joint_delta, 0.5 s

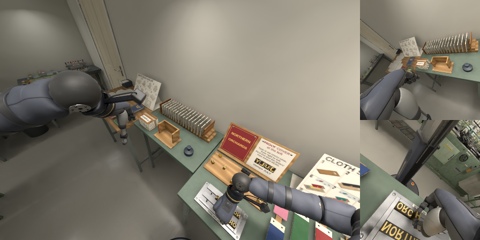R joints 17 59 -60 114 75 -68 -89, 257 -229 904, 10 -10 -99, -66 74 -14, 7, tips 15 31 124, 16 61 125, 7 45 62, -10 43 56, -22 42 51. L joints 98 48 -74 129 72 -97 77, 458 144 1319, 0 0 -100, -100 0 0, 96, tips 15 12 123, 21 -106 124, 4 -106 125, -13 -107 122, -28 -104 102. Torso joints 896. Base. Camera 135 -8 1617, 76 -7 -65, -10 -100 0

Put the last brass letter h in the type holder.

R498494512432606491404493t501512496i502488496m500500500r500500500l501500500 L500501500501500500500500
